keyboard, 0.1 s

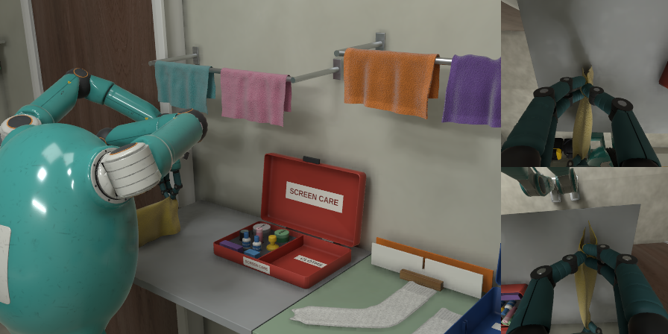R -431 715 1797, 0 100 0, -73 0 68, 0, tips 0 -6 142, 12 6 144, -12 7 145. L -281 714 1957, 0 100 1, 73 0 -69, 0, tips 0 4 146, 12 -7 147, -12 -7 147. Base. Camera 846, -1 31 95, 100 4 0

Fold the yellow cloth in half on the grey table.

R> d4 f4 s3 L> d4 f4 s3
